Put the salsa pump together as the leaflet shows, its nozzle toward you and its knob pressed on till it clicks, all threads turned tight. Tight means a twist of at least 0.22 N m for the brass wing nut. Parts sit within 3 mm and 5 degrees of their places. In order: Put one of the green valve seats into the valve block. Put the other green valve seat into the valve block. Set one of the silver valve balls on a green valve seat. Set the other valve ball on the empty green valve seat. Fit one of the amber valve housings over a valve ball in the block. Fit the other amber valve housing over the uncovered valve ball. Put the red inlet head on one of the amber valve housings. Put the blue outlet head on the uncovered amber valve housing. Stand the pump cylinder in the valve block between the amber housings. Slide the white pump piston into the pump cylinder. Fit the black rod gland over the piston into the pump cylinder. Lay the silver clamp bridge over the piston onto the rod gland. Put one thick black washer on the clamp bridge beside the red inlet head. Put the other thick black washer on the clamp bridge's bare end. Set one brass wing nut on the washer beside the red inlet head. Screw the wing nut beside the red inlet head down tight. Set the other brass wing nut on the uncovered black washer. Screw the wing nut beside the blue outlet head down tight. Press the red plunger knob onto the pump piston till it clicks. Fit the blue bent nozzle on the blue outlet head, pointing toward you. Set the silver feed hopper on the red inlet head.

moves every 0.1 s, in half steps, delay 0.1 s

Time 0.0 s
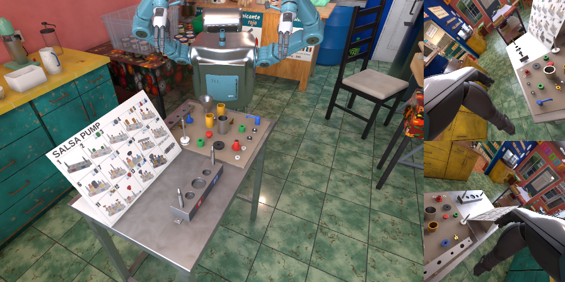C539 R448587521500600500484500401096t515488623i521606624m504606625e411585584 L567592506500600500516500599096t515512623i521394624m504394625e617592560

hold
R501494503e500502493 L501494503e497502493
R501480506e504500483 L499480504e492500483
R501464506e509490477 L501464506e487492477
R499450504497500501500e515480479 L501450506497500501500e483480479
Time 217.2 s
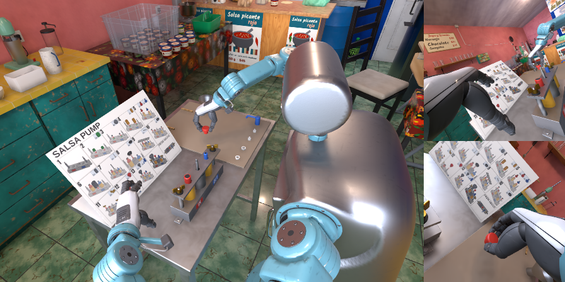C539 R488649452500600500403500523023t515529624i522566625m504567625e570597492 L449637354509577564540556427096t515512623i521394624m504394625e492620246

R488460400
R487460402t504529488i498479492
R490460401
R490462401i499479492m501490496
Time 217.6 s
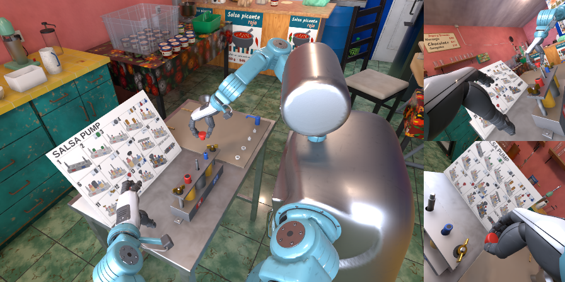C539 R486641431500600500403500523023t516529624i520567625m503567625e554586484 L449637354509577563540556427096t515512623i521394624m504394625e491620246

R487462402t503530488e427450440
R487462402e430452433
R489466403e436456430
R489476413e445466431
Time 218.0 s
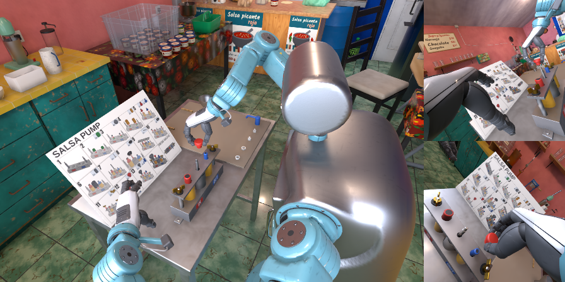C539 R484633410500600500403500523023t516529624i521566625m503567625e539576470 L449637354509577564540556427096t515512623i521394624m504394625e492620246

R491484428
R496500456
R498512482
R499514497
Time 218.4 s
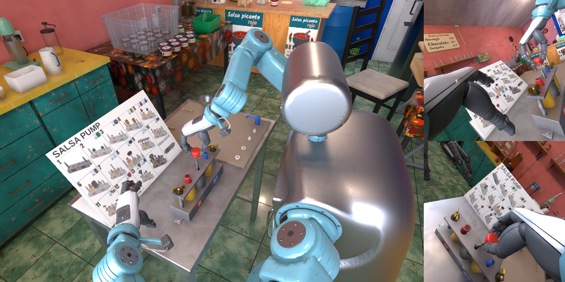C539 R482632399500600500403500523023t516529624i521566625m503567625e532573462 L449637354509577564540556427096t515512623i521394624m504394625e491620246

hold
hold
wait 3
R499502502
R499506502
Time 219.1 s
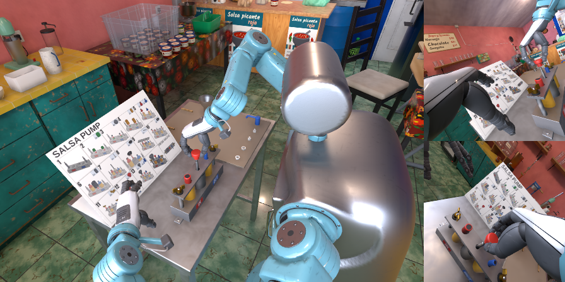C539 R482633399500600500403500523023t516529624i521566625m503567625e532574462 L449637354509577564540556427096t515512623i521394624m504394625e492620246

R500510500
R500510500
R500510500
R500510500
